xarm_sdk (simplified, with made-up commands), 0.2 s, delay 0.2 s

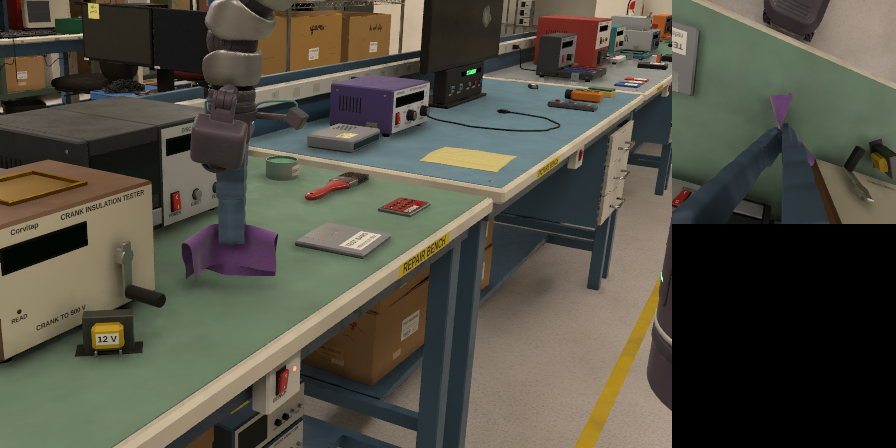R 712 144 79, 0 0 -100, -51 86 0, 2. Camera 59 1024 450, 46 -83 -31, -87 -49 4
arm.set_servo_cartesian([712.2, 144.0, 78.7, 179.9, 0.3, -149.5])
arm.set_gripper_position(15)

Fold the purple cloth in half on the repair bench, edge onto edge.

arm.set_servo_cartesian([712.3, 144.3, 78.7, 179.9, 0.3, -149.5])
arm.set_gripper_position(0)
